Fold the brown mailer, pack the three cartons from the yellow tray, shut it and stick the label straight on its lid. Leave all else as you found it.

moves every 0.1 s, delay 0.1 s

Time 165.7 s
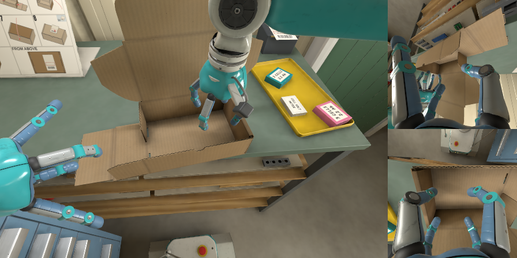C554 R510573317496600503416495555076t500455623i544500623m500544623r456500623e580513291 L456566279542569559420559488050t500532623i595500609m500468623r404500609e366504241 E494554

R492501499497500500500 L512513484498498491500
R492501498497500500500 L511512484498498491500
R494500498498500500500 L507508490498499494500
R498499499 L503502496
hold
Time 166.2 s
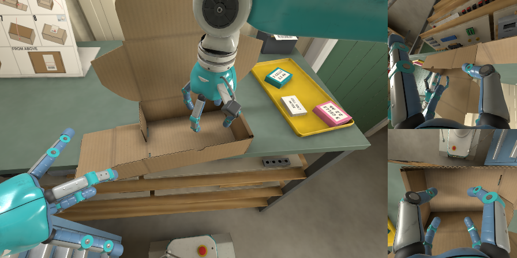C554 R507574316496600500416497555076t500455623i544500623m500544623r456500623e576513291 L460570274548566558427567484052t500533623i596500609m500467623r404500609e368511234 E494554

hold
R501508502 L502503501
R502518504 L505507503
R503523505 L507508504
R504523505 L507508504
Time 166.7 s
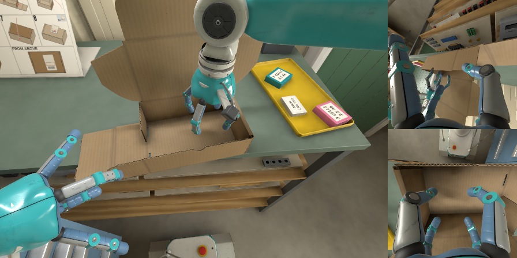C554 R508580318496600499416497555076t500455623i544500623m500544623r456500623e575515290 L462573275548566558427567484052t500533623i596500609m500467623r404500609e370513235 E494554

R502526503 L506508504
R501528500 L506509504
R500523499 L506509504
R500516499 L506508503
R500512499 L506508503501499500500
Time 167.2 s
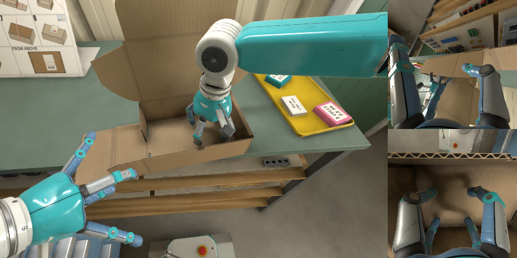C554 R508594319496600499416497555076t500455623i544500623m500544623r456500623e571519286 L465579278548566558427567484052t500533623i596500609m500467623r404500609e374517236 E494554

R500510499 L506507503
R500505499 L504504502
R500505499
Rr499500501
hold
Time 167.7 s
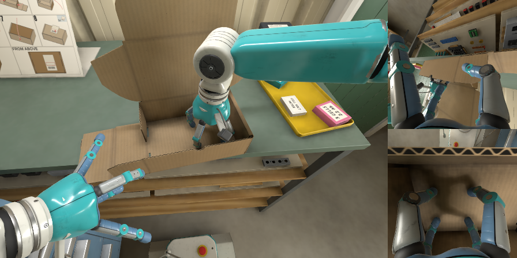C554 R508595319498600500416498555076t500455623i544500623m500544623r456500622e570519286 L467581279548565559427567484052t500533623i596500609m500467623r404500609e376520236 E494554

Rr499500502
hold
L500499502
hold
hold
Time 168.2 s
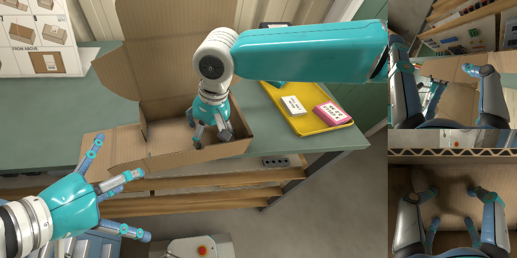C554 R508595319498600501416498555076t500455623i544500623m500544623r456500623e570519286 L467581279548565559427567484052t500533623i596500609m500467623r404500609e376519237 E494554

hold
Rr498500502 L496499509498501500500e497492513
L493498518497503500500
L492499523496504500500
L494499523496504499500
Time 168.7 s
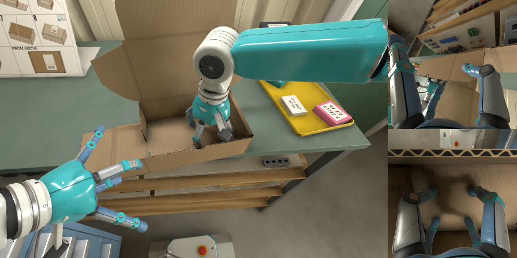C554 R508594319498600501416498555076t500455623i544500623m500544623r456500623e570519286 L465580285550567555427567484052t500533623i596500609m500467623r404500609e374514243 E494554

L495498523496503499500
Rt500501500 L497498522496504499500
L501498522495504500500
Rr498500501 L505498523495504500500
L509497521496504499500
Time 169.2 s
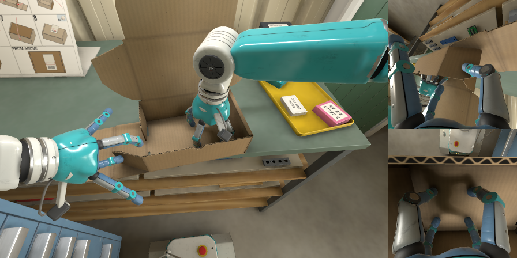C554 R508594319498600501416497555076t500456623i544500623m500544623r456500623e570519286 L465579297554570546427567484052t500534623i596500609m500467623r404500609e376506256 E494554

L512498519496504499500t500499500
L515498516496504499500
L517499514496504500500
Rr497500501 L519499510496504500500t500498500
L521499507497503500500
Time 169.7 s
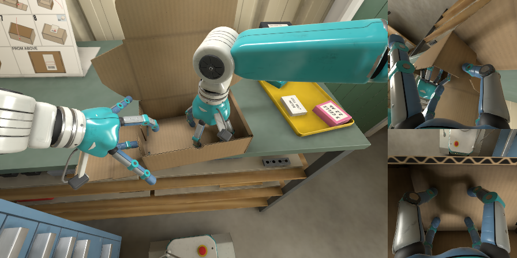C554 R508594319498600501416498555076t500456623i544500623m500544623r455500623e570519286 L474579305559573536427567484052t500533623i596500609m500467623r404500609e385500269 E494554

L522499502498502500500
Rr497500502 L522500498498502499500e518500513
Rt500500501 L521500495498502499500e517501510
L520499492498502500500e514504506
L519500487t500499499e511509501
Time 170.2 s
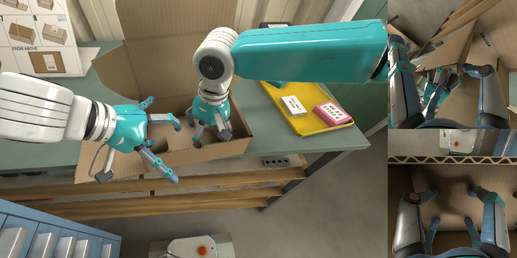C554 R508595319498600501416498555075t500456624i544500623m500544623r456500623e570520286 L485580303560573532427567484052t500533623i596500609m500467623r404500609e393501275 E494554

L515498486e506509499
Rt500499500r497500501 L500484494e494493501
L484471503e482476503
Rt500499499 L470472506e473470498
L463480505501499500500e470474491
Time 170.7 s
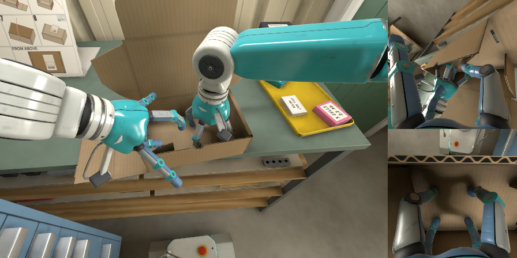C554 R508594319498600501416498555076t500455623i544500623m500544623r456500623e570519286 L482571301560573531427567484051t500532623i596500609m500467623r404500609e388495275 E494554

L459485504501498500500t500501500
L459490501502498501500t500501501
L462495495505496504500
Rt500501500r497500501 L466500488509494508500
Rr496500501 L473504484511493510500
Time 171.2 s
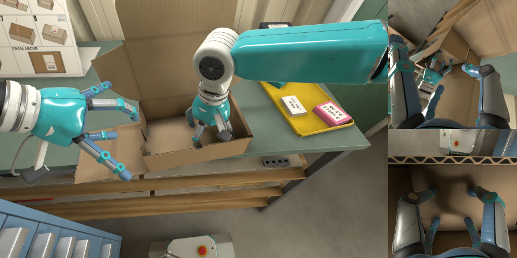C554 R508595319498600501416497555076t500455623i544500623m500544623r455500623e570520286 L461567299553574541424563485052t500533623i596500609m500467623r404500609e373489264 E494554

L477505482512492511500
Rt500501501 L480505482512492512500e493520477
L479505482512491512500
L480506482512491511500
L480506481512492511500
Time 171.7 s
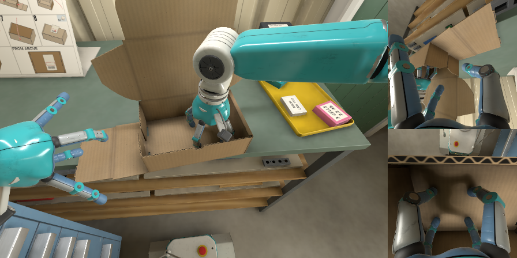C554 R508595319498600501416498555076t500455623i544500623m500544623r455500623e570519286 L447570289527571565413547485052t500533623i596500609m500467623r404500609e368500250 E494554

L480506481512492512500
L480506481511492512500
L480507481511492511500e504520479
L481506483511492511500e505518482
Rt500501500r497500502 L488503490507495507500
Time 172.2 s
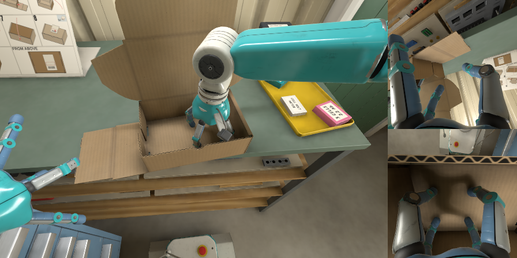C554 R508595319498600500416498555076t500455623i544500623m500544623r455500623e570519287 L437573280504560580407532481052t500533623i596500609m500467623r404500609e369511238 E494554

hold
hold
L500500500
hold
L500500500e504496516
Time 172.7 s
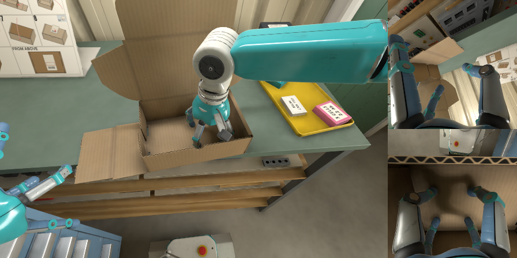C554 R508595319498600501416497555076t500455623i544500623m500544623r455500623e570519286 L435574279502559581407531480052t500533623i596500609m500467623r404500609e369512237 E494554

Rr496500501 Le508491532
Le511488539
L499499502e514487539
Le518488539
L499499500500500501500e521488538
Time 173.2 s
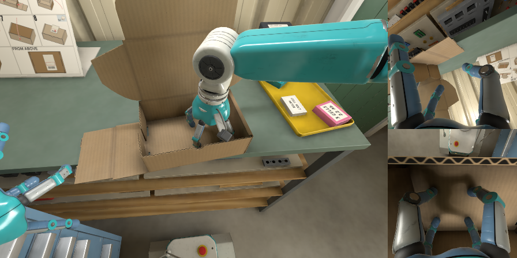C554 R508595319498600501416498555076t500455623i544500623m500544623r455500623e570519286 L436574279502558581407531480052t500533623i596500609m500467623r404500609e376506256 E494554

L499500500e525489537
L499499501e527488536
L499499501e531488535
Rr497500501 L499499501e534489532
L499499502e533490527
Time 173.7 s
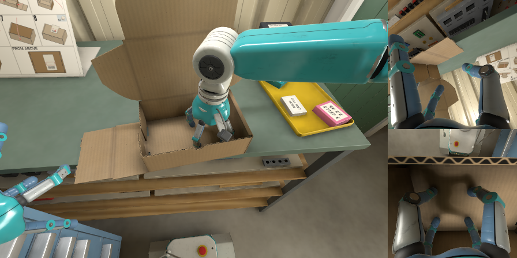C554 R508595319498600501416498555076t500455623i544500623m500544623r455500623e570519286 L435574279502558581407531480052t500533623i596500609m500467623r404500609e391499275 E494554

Rt500501499 Le520495514
hold
hold
hold
Rt500499501r497500502
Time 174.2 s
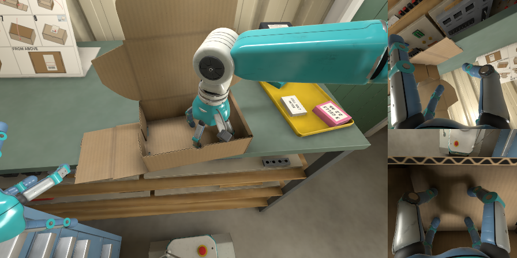C554 R508595319497600501416497555075t500456622i544500623m500544623r455500623e570520286 L435574279502559581407531480052t500533623i596500609m500467623r404500609e396498279 E494554

L499505499502500503500e499510494
L497516495507499507500e497529482
R501505499498499501500 L496524492510498511500e497542471
L495526490511497512500e498543465
L495526491512498512500e500540463
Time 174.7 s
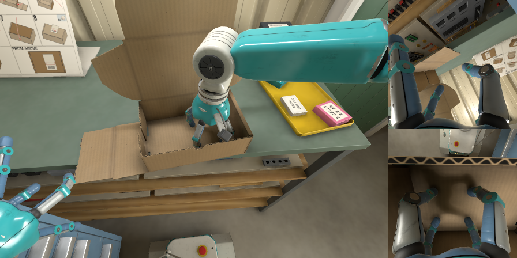C554 R508595319498600501416498555075t500456623i544500623m500544623r455500623e570519286 L433583276492548588404520480052t500533623i596500609m500467623r404500609e395512268 E494554

L495527492512498512500e502538461
Rt500498500 L496529495511498511500e505536461
L498532500511498511500e510533462
L499530508510499509500e512527466
L497523517507500507500e509518474
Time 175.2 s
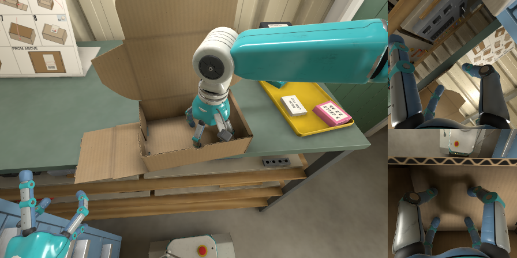C554 R508595319498600501416497554076t500455623i544500623m500544623r455500623e570519287 L431598275481525595402504479052t500533623i596500609m500467623r404500609e399530248 E494554

L495515525504500505500e503509484
L494507531502500502500e499501498
L495495528500500499500e493493508
L498480516500500494500e485486512
L503473506499501489500
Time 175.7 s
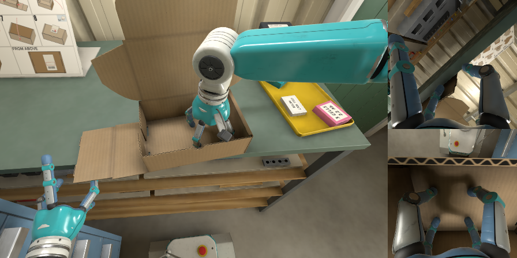C554 R508595319498600501416497554076t500455623i544500623m500544623r455500623e570519286 L428598288481522596402506480052t500533623i596500609m500467623r404500609e396530247 E494554

Rr497500501 L506475503498501485500
L508478504496501483500
L510481505496502482500
L512484505496503482500
L513485505496503482500e490487508
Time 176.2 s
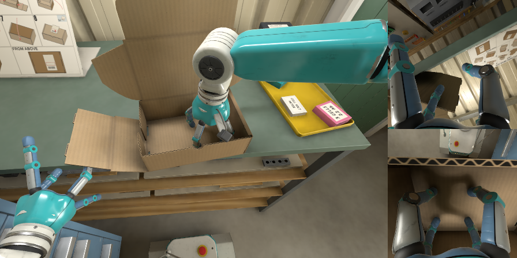C554 R508595319498600501416498554076t500455623i544500623m500544623r455500623e570519286 L434588290493532594408535482052t500533623i596500609m500468623r404500609e387522251 E494554

L515486506495503483500e492487509
L518487507494504483500e493487509
L520489508494505483500e493488509
L522489509493506484500e495488510
L524490509493507485500e497488511
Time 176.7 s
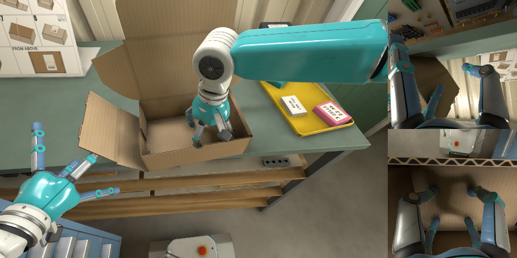C554 R508595319498600501416498554076t500455623i544500623m500544623r455500623e570519286 L445582294513541590421559484051t500533623i596500609m500468623r404500609e384515256 E494554

L526492510493508486500e500488512
L526493512493508487500e502489513
Rr498500501 L522494513493507490500
Rt500500501 L518495514494507491500
L515495516496507490500
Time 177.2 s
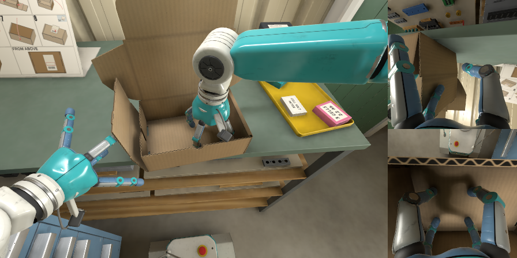C554 R508595319498600501416498554076t500455623i544500623m500544623r455500623e570519286 L457579299532546583432572486051t500533623i596500609m500468623r404500609e384509262 E494554

L513496516496507490500
L514496516497506490500
Rr498500502 L516496515498505491500m500498501
L518496513498503492500e509501508
L517497511497501498500e512499512
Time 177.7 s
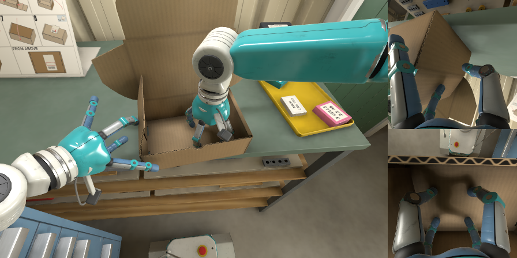C554 R508595319498600501416498554076t500455624i544500623m500544623r455500623e570519287 L465577307547543577445583488047t500533623i596500609m500472622r404500609e385507265 E494554

Rt500500499 L514499507496500508500m500493502e516494518
Rr499500501 L509501504496500516500m500492502e518489522
L506502503495500520500e521487523
L505503502494499521500i501500499m500494501e524488523
L504504502494498521500i501500499e527489522
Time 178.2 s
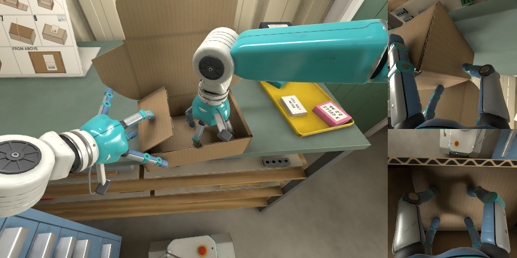C554 R508595319498600501416497554076t500455623i544500623m500544623r455500623e570520286 L469578309534559573427566481053t500533623i597500608m500466623r404500609e395502276 E494554

L504505502495499520500e529490521
L504505502495499520500m500498501
L503505502495499521500i501500499m500500501
L503506501495500521500m500501500
Rt500500501 L502506501495501520500m500502500
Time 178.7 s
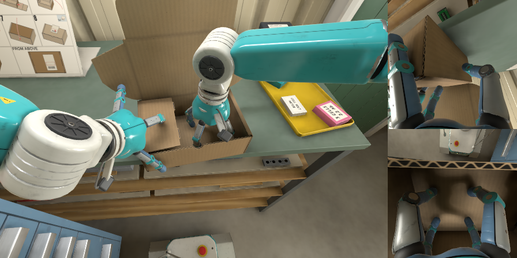C554 R508595319498600501416497554076t500455623i544500623m500544623r455500623e570519286 L471581309508575566408532476055t500533623i597500608m500464624r404500609e409497284 E494554

L502507500495501521500m500502500
L501507500495501521500m500503500e533497508
L501508499495501520500m500503499e533499505
L501506499496501516500e526501502
Lm500503499
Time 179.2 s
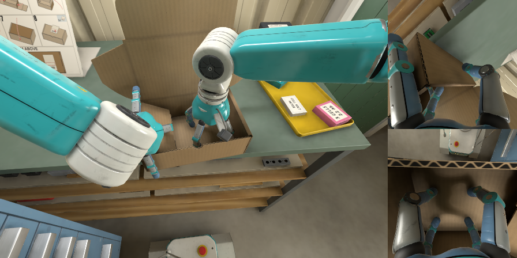C554 R508595319498600501416498554076t500455623i544500623m500544623r455500623e570519286 L472585309486579560403501476053t500533623i597500608m500466623r404500609e425496288 E494554

L499501499499500503500
L499500500i499500500
hold
Li501500499m500503500
L493500498499502499500i504500497m500504500
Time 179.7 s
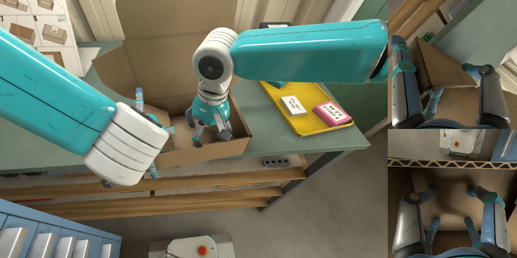C554 R508595319498600501416498554076t500455623i544500623m500544623r455500623e570519286 L472585309484579560403498476053t500533623i594500610m500466623r404500609e426497288 E494554

Rt500500499 L484500495499505498500
L484503493497504498500i501500499m500505499
Rr499500501 L491507492496502499500
L498509493495501500500m500508498
L500510494495500500500
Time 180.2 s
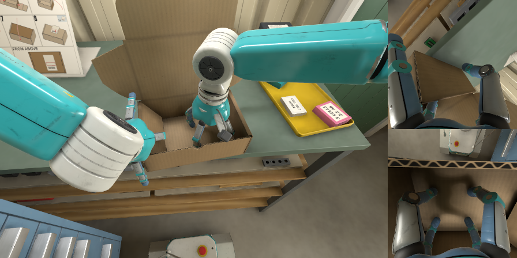C554 R508595319498600501416497554076t500455623i545500623m500544623r455500623e570520286 L467587305489582556402500482054t500533623i597500608m500465623r404500609e420496287 E494554

L500508497m500507499
Rt500500501 L499506498498500500500m500506499
hold
hold
hold
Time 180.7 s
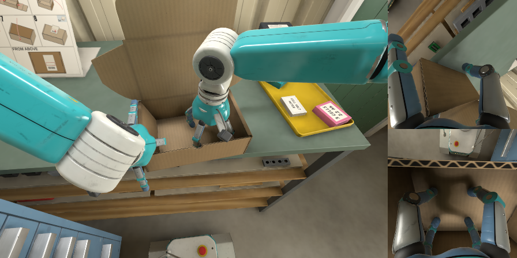C554 R508595319498600501416498554076t500456623i545500623m500544623r455500623e570519286 L468590304490584554402500482051t500533623i597500608m500468623r404500609e420497287 E494554

Lt500486500i502500498m500499501r496500496
Lt500489502m500499500
Lt500481496m500504500
Lt500480493m500506502
Lt500479491
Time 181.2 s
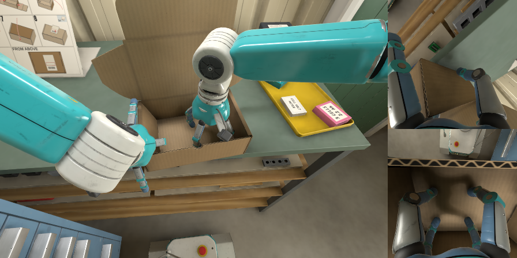C554 R508595319498600501416498554076t500456623i545500623m500544623r455500623e570519286 L467590304490584554402500482028t500509620i598500606m500467625r401500606e420497287 E494554

Lt500482491
Rt500499500r498500502 L499500501t500484490
Lt500485491
Lt500486492
Lt500486492
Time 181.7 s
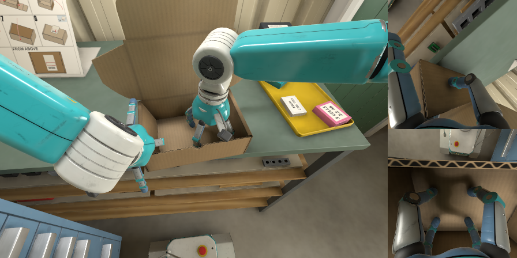C554 R508595319498600501416498554076t500455623i545500623m500544623r455500623e570519287 L467590304490584554402500482020t500497616i598500606m500464626r401500606e420497287 E494554

Lt500485490
Lt500485489m500510499
Lt500497498i497500502m500518494r503500503
Rr499500501 Lt500500499i495500504m500535486r505500505
Lt500491492i495500504m500546476r507500506
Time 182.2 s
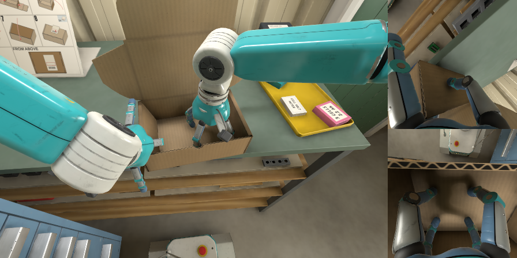C554 R508595319498600501416497554076t500455623i545500623m500544623r455500623e570520286 L467590304490584554402500482017t500499619i595500609m500468625r404500609e420497287 E494554

Lt500484486i495500504m500545474r507500506
Lt500481483i495500504m500540477r506500504
Li495500504m500537478r505500504
Li495500504m500532481r506500504
Lt500484487i494500504m500526485r506500504
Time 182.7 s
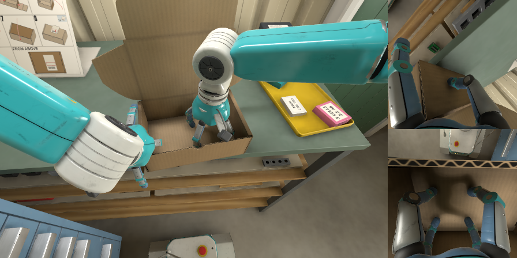C554 R508595319498600501416498554076t500455623i545500623m500544623r455500623e570519286 L467590304489584554402499481002t500497617i589500614m500480621r412500615e420497287 E494554

hold
Lt500493493i507500495m500507501r492500494
Rt500501500r500500501 Lt500488488i513500490m500512496r490500492
Lm500514493r490500492
Lr492500493
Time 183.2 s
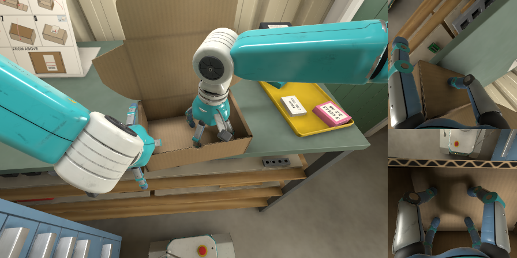C554 R508595319498600501416498554076t500455623i545500623m500544623r455500623e570519286 L467590304489584553402499481003t500497616i596500609m500480623r407500611e420497287 E494554

Lt500489489m500514493
Lm500514494
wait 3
Rr500500502
hold
hold
L501499501496506503500t500492493
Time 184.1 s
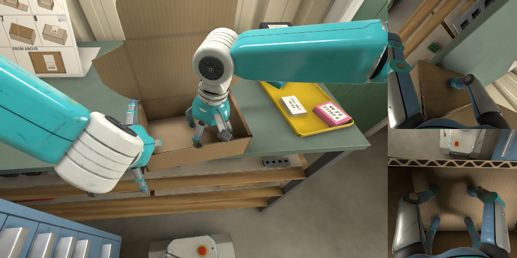C554 R508595319498600501416497554076t500455623i545500623m500544623r455500623e570519286 L467590304489584553402499482004t500497616i598500607m500479622r402500607e420497287 E494554

L499500501491511505500
L499502501490509503500
L499504501492503501500m500513495e503492504
L499506500495500500500m500511496e503498502
Rr500500501 L500508500496500500500t500495496e502503499
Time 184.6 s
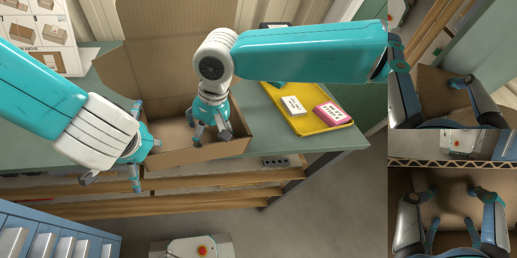C554 R508595319498600501416497554076t500455623i545500623m500544623r455500623e570519287 L467591305492590544400495493003t500496614i598500606m500479622r402500607e420492289 E494554

L500509500
L500509499
hold
L500506499m500507498r502500501
Rr500500501 Lt500496497r502500501
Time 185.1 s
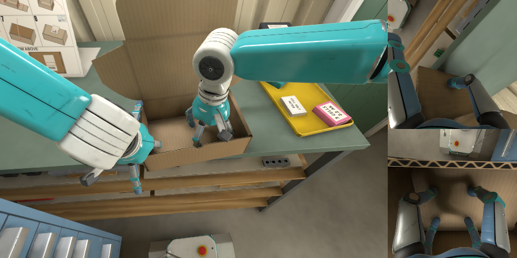C554 R508595319498600501416497554075t500456623i545500623m500544623r455500623e570520287 L467593305492590543400495493004t500496614i598500606m500478622r399500604e420494288 E494554

Lr502500502
Lt500497498m500507498
Lt500510507i502500499m500494503r501500501
Lt500548516i504500496m500462504r499500499
Lt500582504i505500494m500437493r498500497
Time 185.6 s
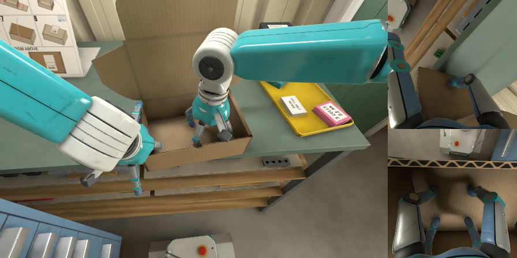C554 R508595319498600501416497554075t500456623i545500623m500544623r455500623e570519286 L466594305492590543400495493028t500511624i600500605m500468627r397500602e420494288 E494554

Lt500591479i505500494m500429475r498500497
Lm500454477
Rt500500501 Lt500529479m500475481
Lt500511490m500488488
Lt500505493
